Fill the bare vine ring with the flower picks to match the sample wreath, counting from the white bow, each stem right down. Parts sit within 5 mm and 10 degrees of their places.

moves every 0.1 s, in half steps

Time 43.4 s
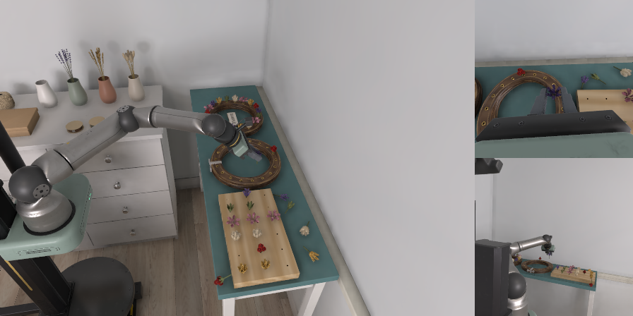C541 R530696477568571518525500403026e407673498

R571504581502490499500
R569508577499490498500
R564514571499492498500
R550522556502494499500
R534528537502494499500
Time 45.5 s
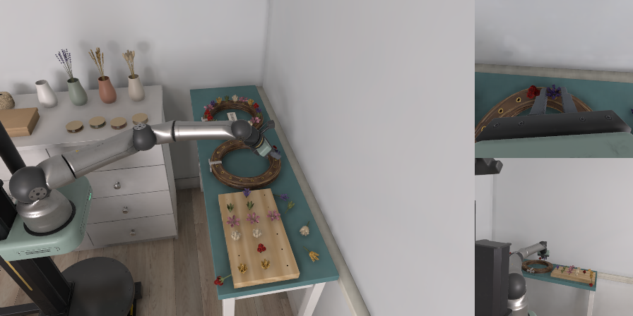C541 R550716500566571524534500406026e421683485

R500520500
R500510500
hold
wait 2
R500500500500500500505
hold
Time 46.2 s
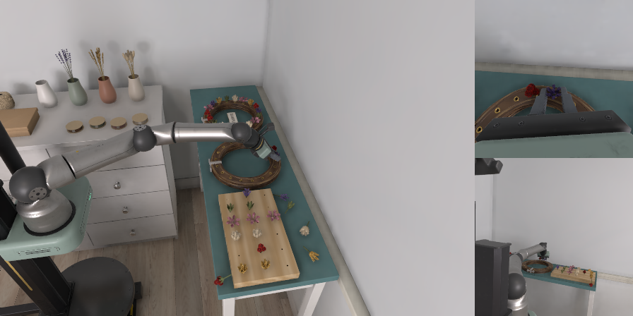C541 R550718500566571524534500406030e420684485

hold
hold
R500498500
R500482500
R500462500
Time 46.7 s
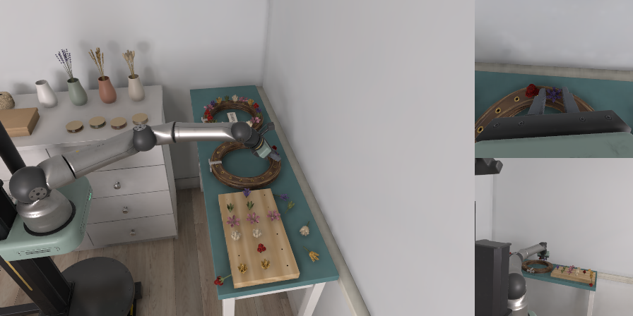C541 R550716500566571524534500406031e421683485

R496440493
R492430479500502500503
R478442451500506500500
R465466424500510500500e469488533
R460484410500512500500e471498532
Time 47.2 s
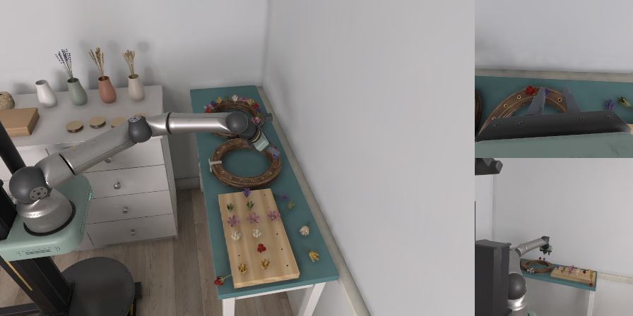C541 R545701489568571521530500405034e417676489

R460494406500514500500e475496526
R459500404500514500500e481498520
R458502405501512502500e487500513
R457502403499512503500e489500510
R458502405498514501500
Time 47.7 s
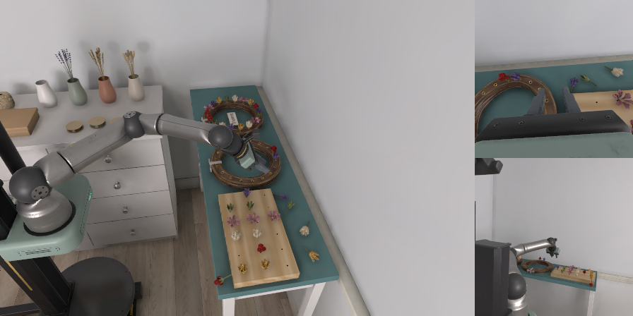C541 R533701463570571513518500402034e412675494

R460502406500514500500
R459504404500512500500
R460508410498512501500e506502495
R466516421498512501500e508510494
R475524441500508500500e508512494
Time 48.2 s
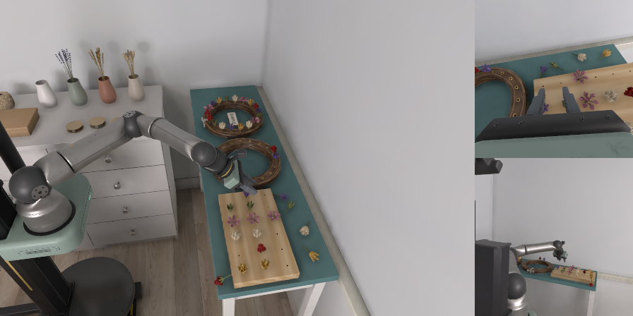C541 R523702440571570505507500400034e412675493

R484526463501504502500
R491520482
R497512495
R500506500
R500504500
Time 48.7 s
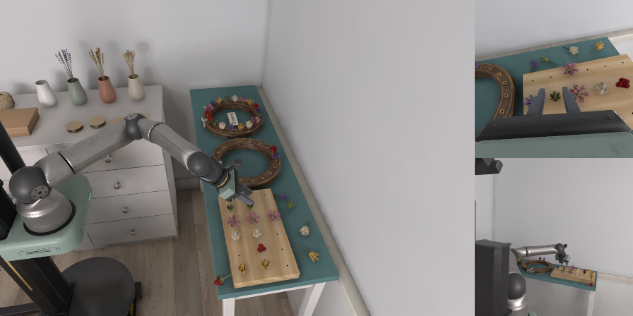C541 R520707433570571504505500400034e413677493

hold
hold
hold
R502518499
R502536499
R500542500
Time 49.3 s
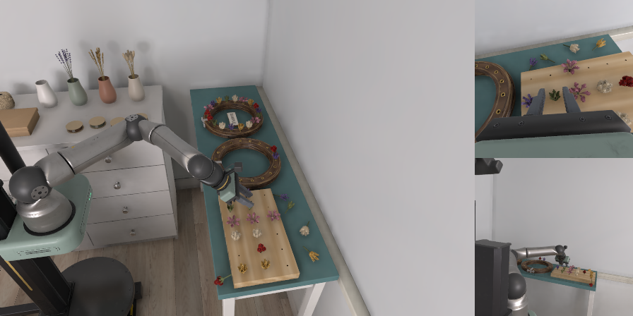C541 R520710433570571504505500400034e413679493

R500538500e499526503
R500528500
R500516500
R500506500
hold
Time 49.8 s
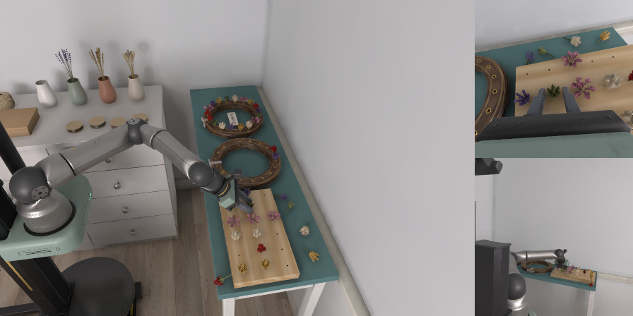C541 R520718433570571504505500400034e413683493

hold
R500500500500502500497
hold
hold
R500500500499500498497
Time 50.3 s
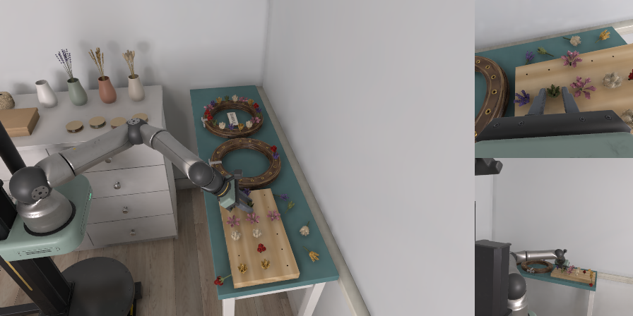C541 R520718433570571503504500400031e413683493

hold
R500500500500500500497
hold
R500500500500500500497
hold
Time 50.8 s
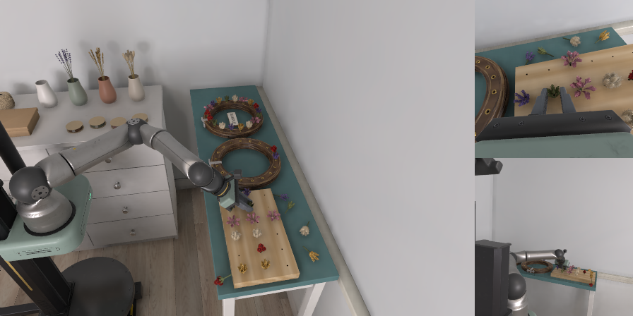C541 R520718433571571503504500400024e413683493

R500500500500500500497
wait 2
R500496500
R500480500
R500458500
R499432503e504466494
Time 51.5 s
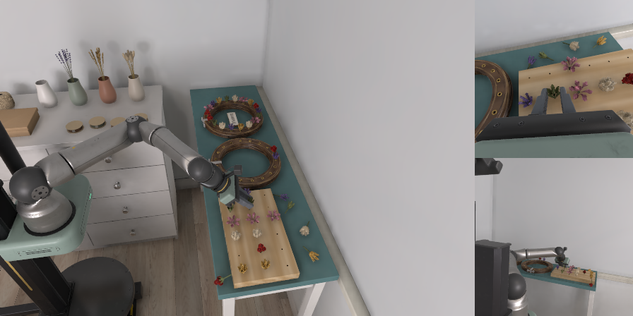C541 R520711433571571503504500400023e413680493

R502416508500498500500e500462496
R517426534500494500500
R535446565500490500500
R544468585500490500500
R546488593500488500500
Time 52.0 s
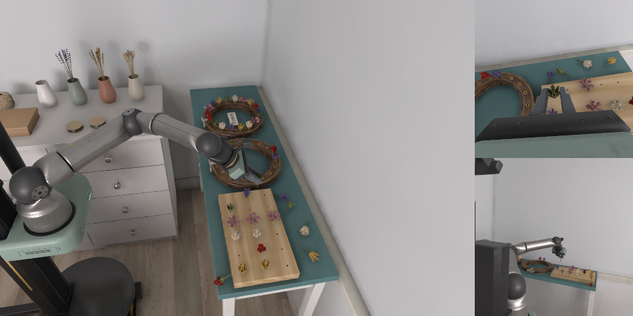C541 R528696449570571508511500401023e412671493

R546498598500486500500e504508498
R548498597500486500500e506512495
R549500599500486500500
R548502597502488499500
R545508591502488499500
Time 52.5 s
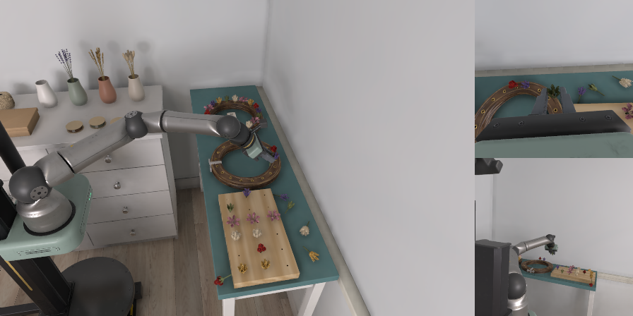C541 R541696476568571517524500403023e415673490

R542512584499488498500
R533520566499490498500
R522528545502494499500
R512524521502496499500
R505514506
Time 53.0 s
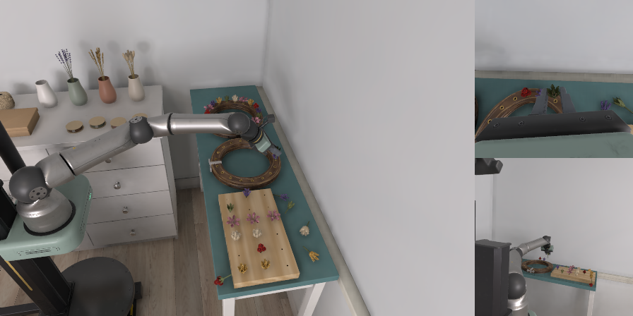C541 R548702489567571521530500405023e419675485

R501506502
hold
R500502500
hold
hold
hold
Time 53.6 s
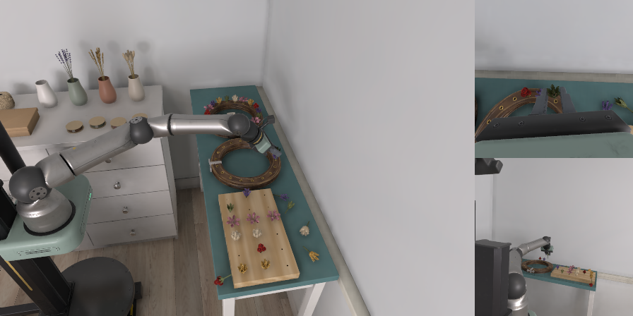C541 R548702489567571521530500405023e419676486

R500510500
R499520498
R499530498e500522504
R500534500
R501532502
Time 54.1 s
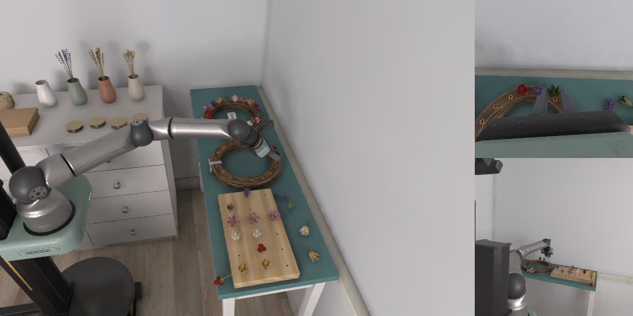C541 R548708489567571521530500405023e419679486

R500530500
R500530500
R500528500
R500524500
R500520500
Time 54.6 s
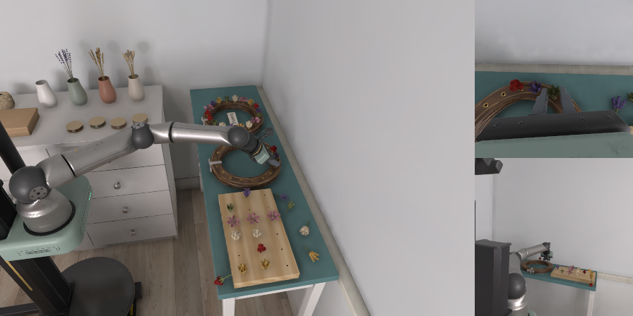C541 R548716489568571521530500405023e419683487

R498512501
hold
hold
hold
R500498500500500500505
hold
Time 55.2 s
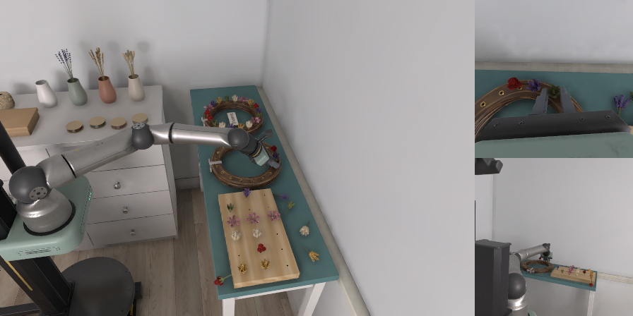C541 R548718489568571521530500405028e418684487

R500500500
hold
R500490500
R500472500
R498452496
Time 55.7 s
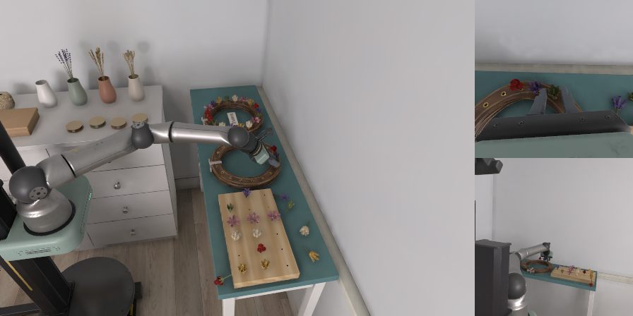C541 R548715489568571521530500405028e419682487

R495434489500502500500
R481434467500506500527e491472509
R463454438500508500500e478486522
R454476420500512500500
R450490413500514500500
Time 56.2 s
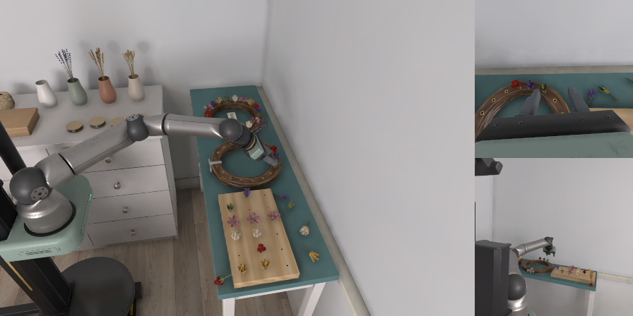C541 R540701477569570517524500403055e414676491

R449498409500512500500
R449502409499512503500
R449502409499514503500e488502512
R449502409498514501500e495502507
R449502409500514500500e496500504
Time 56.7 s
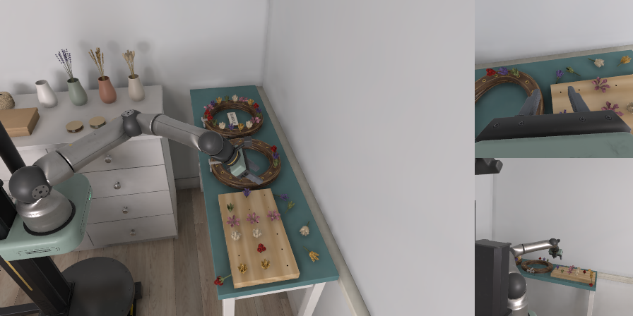C541 R526700452570570508512500401055e410675495

R449502409500514500500
R449502409498512501500
R449502409499512503500
R450506413501514502500e511502490
R454512420500512500500
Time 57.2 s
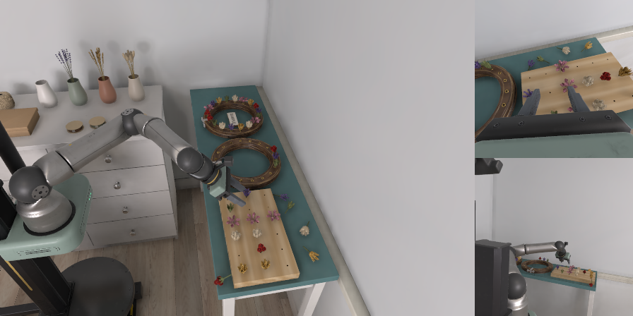C541 R512701427571571500499500400055e411673494

R463518434500510500500
R475524454500508500500
R486524476
R495518489
R498510496
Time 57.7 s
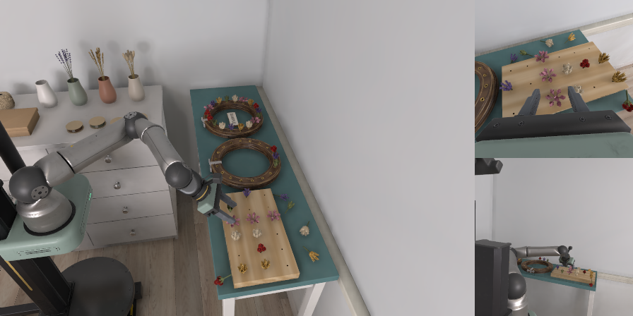C541 R505707416571570496494500400055e413675492

R500504500
hold
hold
R500518500
R500538500e501524502
R501544502e501528502
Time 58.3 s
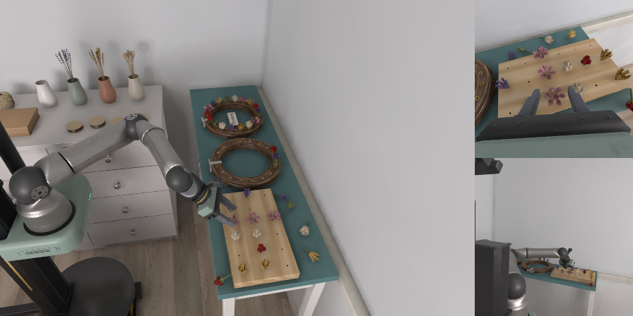C541 R505711416571570496494500400055e413678493

R501540502e501528502
R500528500
R500518500
R500508500
hold
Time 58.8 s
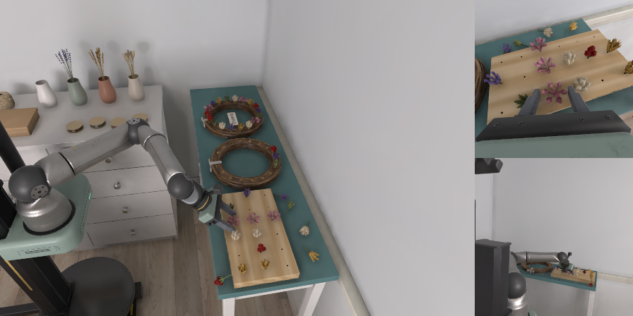C541 R505718416571571496494500400055e413682493

R500500500500500500497
hold
R500498500500500500497
hold
R500500500500500500497
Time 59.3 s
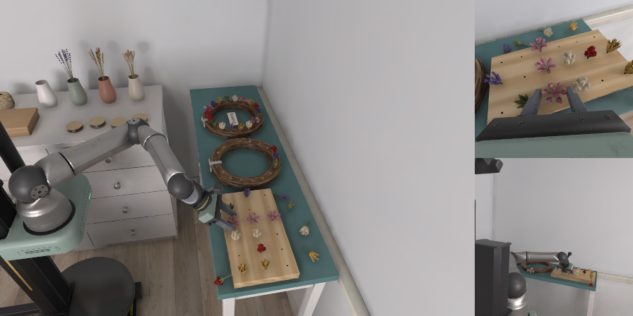C541 R505718416571570496494500400050e413682493

hold
R500500500500500500497
hold
R500500500500500500497
hold
R500496500
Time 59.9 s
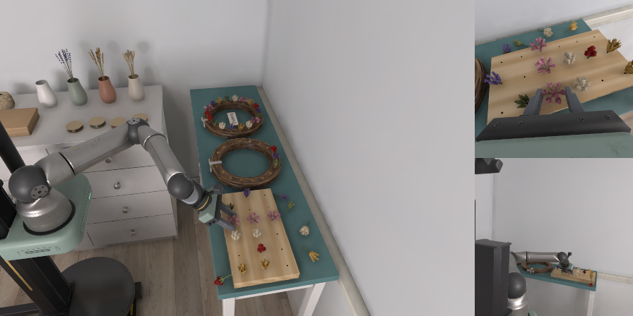C541 R505718416571571496494500400044e413682493

R500480500
R500460500
R500434500
R503418505e496456497
R518424531500496500500e492466502
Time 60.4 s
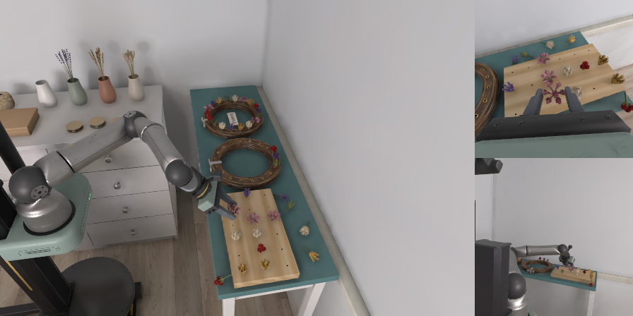C541 R506702417571570496494500400044e413674493

R537444562500490500500e489476505
R548468583500488500500e487492511
R551486591500486500500e491500509
R553496594500486500500e493504508
R555500593500486500500e497506504
